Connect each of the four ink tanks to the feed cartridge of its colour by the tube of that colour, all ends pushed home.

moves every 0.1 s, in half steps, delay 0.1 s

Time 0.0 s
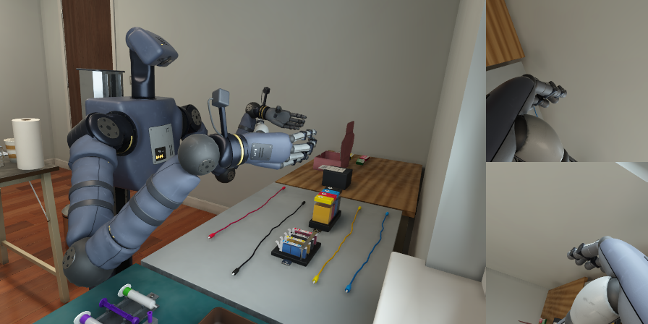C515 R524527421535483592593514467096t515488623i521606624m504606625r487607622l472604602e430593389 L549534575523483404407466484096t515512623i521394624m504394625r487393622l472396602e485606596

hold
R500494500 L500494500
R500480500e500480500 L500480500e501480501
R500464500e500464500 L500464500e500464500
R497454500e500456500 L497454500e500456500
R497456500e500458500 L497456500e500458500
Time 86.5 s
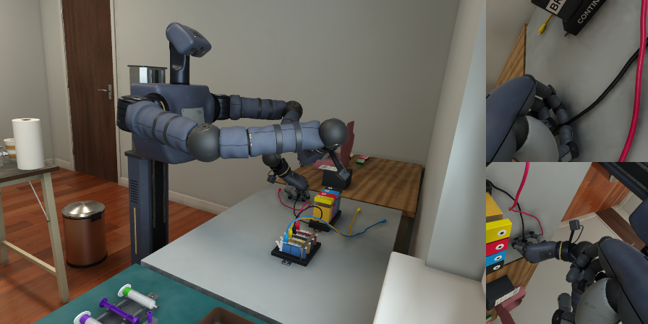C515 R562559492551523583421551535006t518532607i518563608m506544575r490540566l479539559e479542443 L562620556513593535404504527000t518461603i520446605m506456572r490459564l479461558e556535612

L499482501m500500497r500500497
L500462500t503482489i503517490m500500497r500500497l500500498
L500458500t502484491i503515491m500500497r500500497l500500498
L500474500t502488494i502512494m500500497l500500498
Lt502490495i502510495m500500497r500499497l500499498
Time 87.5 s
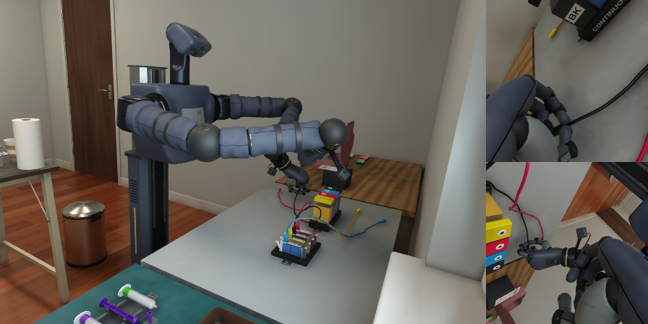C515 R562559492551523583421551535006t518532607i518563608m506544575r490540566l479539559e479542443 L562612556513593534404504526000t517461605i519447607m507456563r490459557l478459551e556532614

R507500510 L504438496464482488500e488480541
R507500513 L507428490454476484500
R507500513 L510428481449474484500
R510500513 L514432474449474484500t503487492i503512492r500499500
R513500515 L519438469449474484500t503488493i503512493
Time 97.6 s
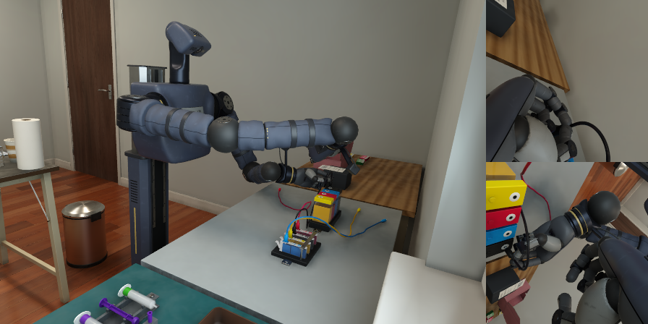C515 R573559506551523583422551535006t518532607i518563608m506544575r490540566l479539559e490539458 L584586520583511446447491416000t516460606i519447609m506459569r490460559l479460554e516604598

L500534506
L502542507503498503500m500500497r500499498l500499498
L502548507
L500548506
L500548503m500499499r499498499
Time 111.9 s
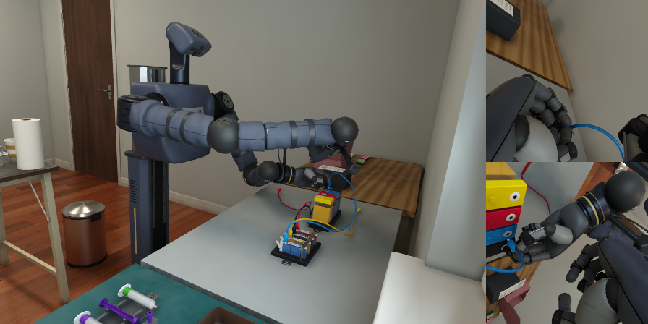C515 R573559506551523583421551535006t518532607i518563608m506544575r490540566l479539559e490539458 L580583512587517454455493411000t516462607i519447610m505467593r490459562l479460556e517603583

hold
L494502500496500499500
L490504502493500496500
L492508500
L497510500
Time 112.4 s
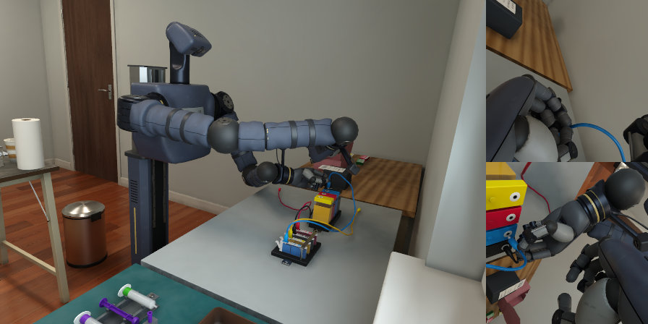C515 R573559506551523583421551535006t518532607i518563608m506544575r490540566l479539559e490539458 L579584512588514454455492411000t516462607i519447610m505467594r490459562l479460556e516604583

L499512501
L500510503
L500506503
hold
hold
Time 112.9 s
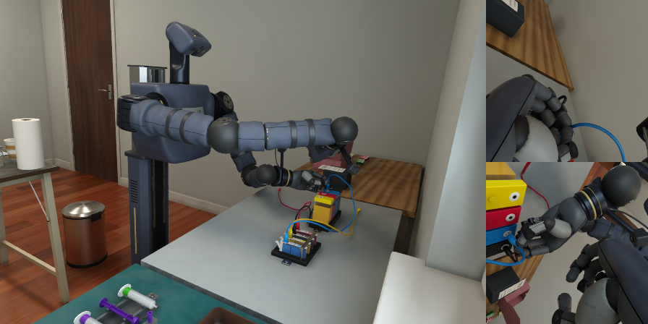C515 R573559506551523583421551535006t518532607i518563608m506544575r490540566l479539559e490539458 L579586512588514454454492411000t517462607i519447610m505467595r490459562l479460556e515605584

hold
L501496499
L500490500
L501486501
L501486501
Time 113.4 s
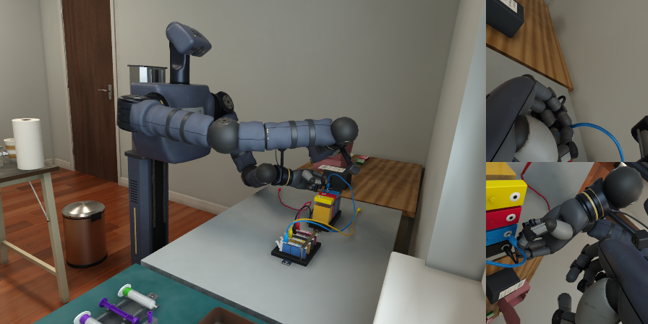C515 R573559506551523583421551535006t518532607i518563608m506544575r490540566l479539559e490539458 L579585512588514454455492411000t517462607i519447610m505467595r490459562l479460556e515605584

L500490500
hold
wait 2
L499502499
L499506499500498500500
L499508499
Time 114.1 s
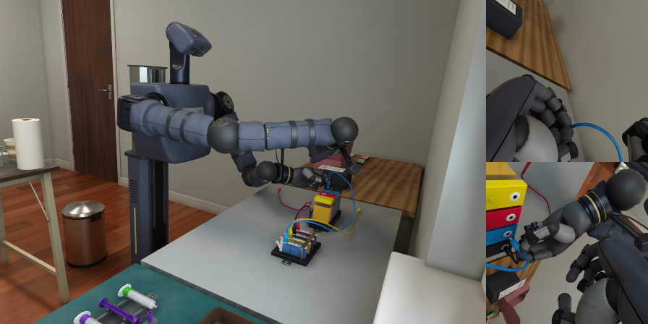C515 R573559506551523583421551535006t518532607i518563608m506544575r490540566l479539559e490539458 L579583512588514454455492411000t517462607i519447610m505467595r490459562l479460556e515604583

L499510499
L499512501
L500512503
hold
hold
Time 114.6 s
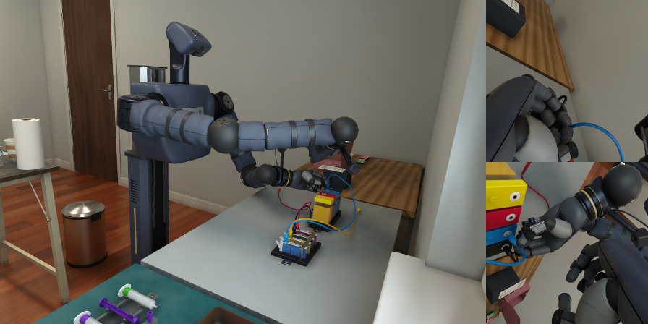C515 R573559506551523583421551535006t518532607i518563608m506544575r490540566l479539559e490539458 L579586512588514454455492411000t517462607i519447610m505467595r490459562l479460556e514605584

hold
L500496500
L500490500
L500486500
L500486500
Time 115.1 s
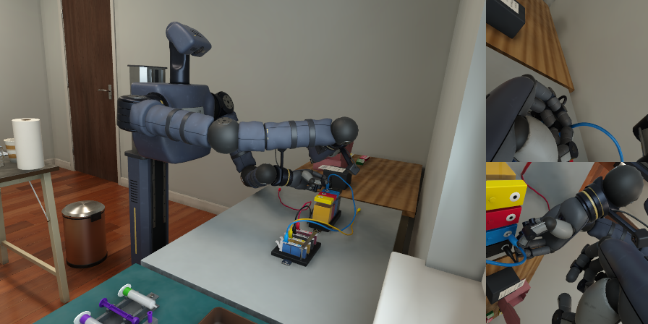C515 R573559506551523583421551535006t518532607i518563608m506544575r490540566l479539559e490539458 L579585512588514455455492411000t517462607i519447610m505467595r490459562l479460556e514605583

L500490500
hold
hold
hold
L500504500e506498506
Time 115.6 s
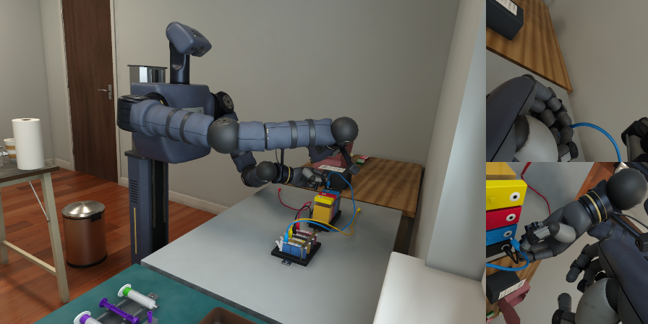C515 R573559506551523583421551535006t518532607i518563608m506544575r490540566l479539559e490539458 L579583512588514455455492411000t517462607i519447610m505467595r490459562l479460556e515604583

L500506500
L500508503
L499512501
L499512501
L500510500
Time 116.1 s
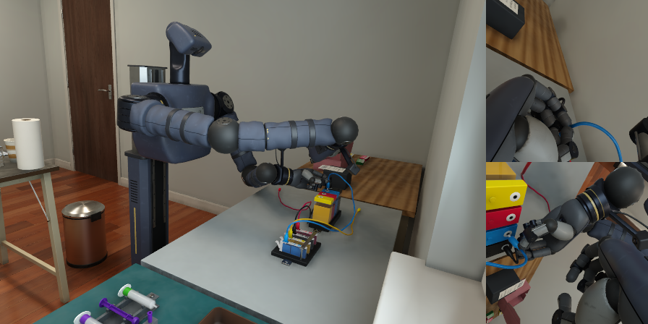C515 R573559506551523583421551535006t518532607i518563608m506544575r490540566l479539559e490539458 L579585512588514455455492411000t517462607i519447610m505466595r490459562l479460556e515604584

L501508501
hold
hold
hold
L504508504499500499500t501494497i501507495m501490478r500501503l500500503
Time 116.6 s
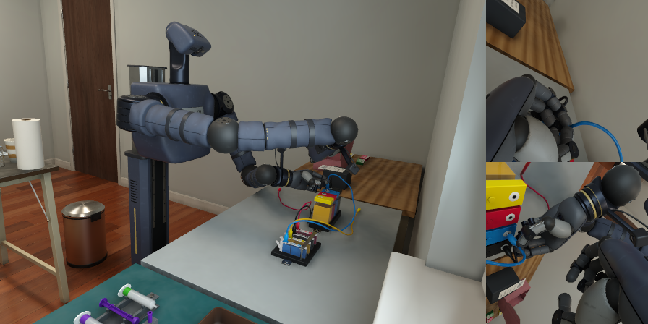C515 R573559506551523583422551535006t518532607i518563608m506544575r490540566l479539559e490539458 L579586512588513454455492411000t517462607i519447610m505466595r490459562l479460556e515605584

L504510507t502488493i503513491m501491477r500501501l500500501
L504518507t503481488i504518486m501494483r500500498l500499498
L501524504500500500500t503477483i505522481l501499498
L500534503t504475481i506523479m500500497r500500497l501499498
L501542501t504474479i506524478m500500497r500500497l501499498
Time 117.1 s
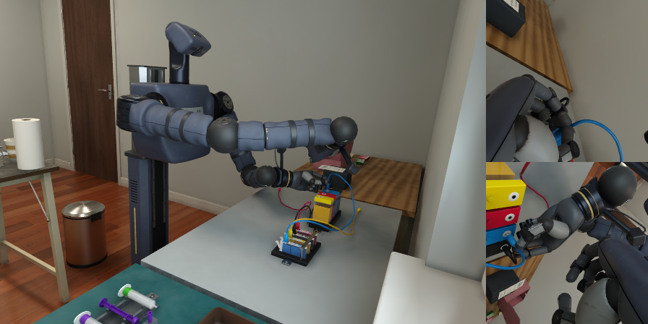C515 R573559506551523583422551535006t518532607i518563608m506544575r490540566l479539559e490539458 L579586513588510454455491411000t518462607i519448609m507459572r490459561l479460555e514605586

L503552500m500500497
L501558499m500500497r500499497l500500498
L501560499m500500497l500500498
L503558497
L504534496t503474479m500499498r499499499l500499499
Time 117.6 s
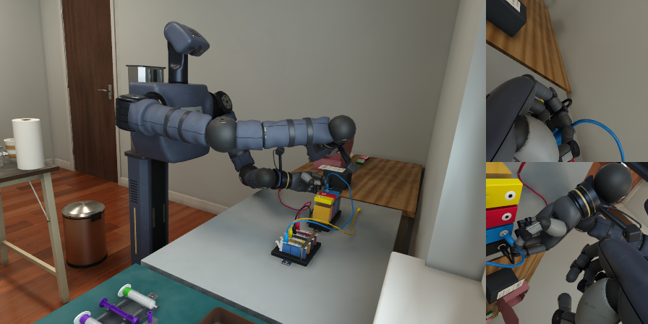C515 R572559506551523583422552535006t518532607i518563608m506544575r490540566l479539559e490539458 L579588514589508454455491411000t519462607i520448609m507458567r490459557l479459552e513606586

L497518500e501500504
L499508499
L499500499t504474479m500499498r500499499
L497498500
hold
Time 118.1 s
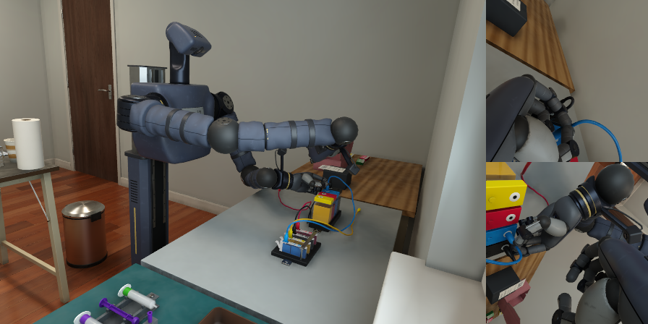C515 R573559506551523583421551535006t518532607i518563608m506544575r490540566l479539559e490539458 L580588514588512454455491411000t518461607i519448609m507457565r490458556l478458551e514605586

Lm500498499
hold
Lt504474480
Lt502481486i504517485m500500502r500501502l501501501
Lt500495496i501503494m500501505r500501503l501501503
Lt499506499i499491498m500503508r500502508l501502504
Lt500508500i499490499m500501508r500501505l501502507
